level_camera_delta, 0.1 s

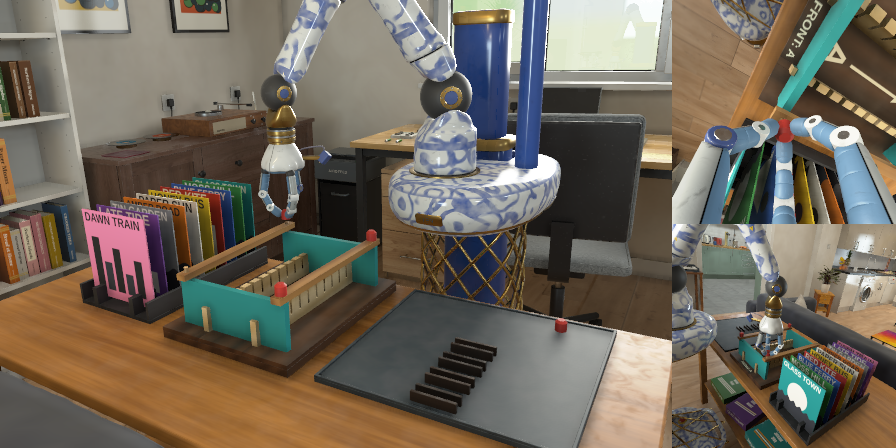R -122 345 1216, -1 100 0, -53 -1 -85, 14, tips 0 -15 145, 14 8 145, -13 8 145. Base. Camera 502, -1 30 95, 100 4 0

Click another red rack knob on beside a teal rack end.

R501507502500500500486t500511495i485493492m516491490 B500500500
